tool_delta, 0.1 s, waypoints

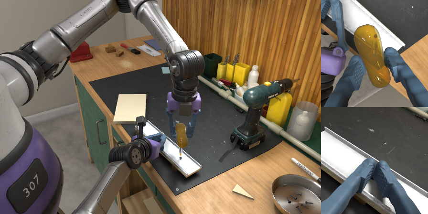R -1 608 729, 45 36 82, 88 -1 -47, 0. L 60 515 647, -2 100 -2, 100 2 2, 29. Camera 1513, 0 55 83, 100 0 0

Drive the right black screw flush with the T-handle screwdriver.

R487501505500497501500 L501501501500500496471
